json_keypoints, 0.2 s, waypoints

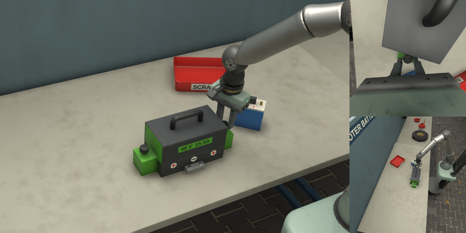R 474 175 926, 0 0 -100, 91 42 0, 30. Camera -519 916 1918, 68 -39 -63, -45 -89 6
{"arm": {"points": [473.3, 175.0, 1045.6, 450.9, 165.0, 925.5, 496.5, 185.8, 925.7]}}

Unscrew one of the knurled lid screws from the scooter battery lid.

{"arm": {"points": [470.3, 174.2, 1045.4, 446.0, 176.5, 925.3, 495.9, 172.4, 925.5]}}
